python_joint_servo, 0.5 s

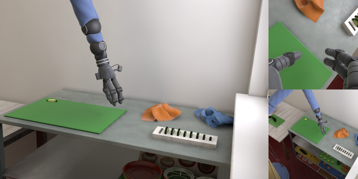R joints -30 127 -71 110 -3 3 -70, 74 -937 98, -26 -21 -94, -96 16 23, 61, tips 0 -42 168, 15 41 169, -15 41 170. Torso joints 862. Base. Camera -1106 -301 515, 82 -51 -26, -52 -85 5
arm.servo_j([-0.520, 2.225, -1.241, 1.928, -0.055, 0.058, -1.219])
arm.gripper.move(0.061)
arm.move_thumb(0.000, -0.042, 0.168)
arm.move_index(0.015, 0.041, 0.169)
arm.move_middle(-0.015, 0.041, 0.170)
torso.move(0.862)
base.move(0.000, 0.000, 0.000)

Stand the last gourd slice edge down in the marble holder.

arm.servo_j([-0.479, 2.245, -1.204, 1.914, 0.140, 0.226, -1.595])
base.move(0.000, 0.000, -0.001)
